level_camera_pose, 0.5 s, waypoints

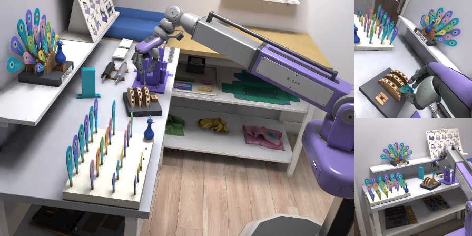R -58 591 1323, 1 100 -7, -91 -2 -42, 17, tips 15 33 122, 24 67 122, 7 62 122, -8 29 70, -18 31 62. Base. Camera 698, 5 51 86, 99 -11 0
R486648581501600493409498458017t500500500i500500500m500500500r500500500l500500500 B500500500

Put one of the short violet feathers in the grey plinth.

R486639560499600506408502462018t500499500i500498501m499500500r500502507l500501504
